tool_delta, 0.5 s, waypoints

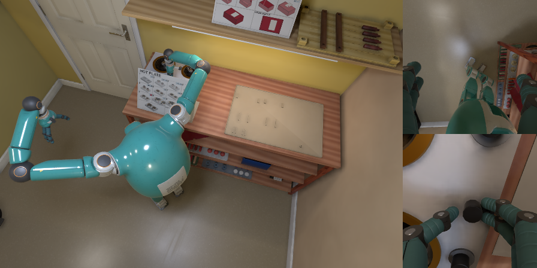R -177 1362 1184, 0 100 1, -7 1 -100, 30, tips 0 -24 146, 12 23 147, -12 23 146. L -729 1125 604, 0 100 0, 37 0 93, 126, tips 0 75 145, 12 -74 147, -12 -74 147. Base. Camera 2313, 3 89 46, 100 -3 0

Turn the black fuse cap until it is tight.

R498501500501500390500t500500500i500500500m500500500 L500500500 B500500500
